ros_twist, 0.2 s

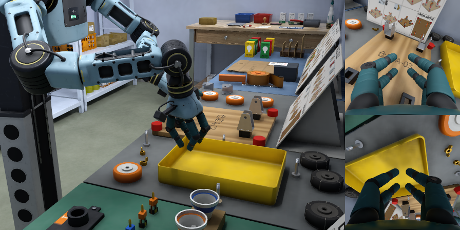R 521 -350 945, 14 19 -97, -82 57 -1, 13, tips 18 -14 131, 19 14 131, -19 14 131, -19 -14 131. L 512 -7 951, 89 -1 -47, 9 -98 19, 21, tips 19 19 131, 19 -19 131, -19 -18 131, -19 19 131. Base. Camera 589 -1195 1316, -12 93 -34, 99 13 -1

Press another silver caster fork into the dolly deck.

right_twist: {linear: {x: 0.000, y: 0.000, z: 0.000}, angular: {x: 0.00, y: 0.00, z: 0.00}}
right_gripper: {position: 0.013}
right_thumb: {thumb_x: 0.000, thumb_y: 0.000, thumb_z: 0.000}
right_index: {index_x: 0.000, index_y: 0.000, index_z: 0.000}
right_middle: {middle_x: 0.000, middle_y: 0.000, middle_z: 0.000}
right_ring: {ring_x: 0.000, ring_y: 0.000, ring_z: 0.000}
left_twist: {linear: {x: 0.106, y: 0.131, z: 0.016}, angular: {x: -1.27, y: 0.10, z: 0.71}}
left_gripper: {position: 0.022}
left_thumb: {thumb_x: 0.000, thumb_y: 0.000, thumb_z: 0.000}
left_index: {index_x: 0.000, index_y: 0.000, index_z: 0.000}
left_middle: {middle_x: 0.000, middle_y: 0.000, middle_z: 0.000}
left_ring: {ring_x: 0.000, ring_y: 0.000, ring_z: 0.000}
cmd_vel: {linear: {x: 0.000, y: 0.000}, angular: {z: 0.00}}
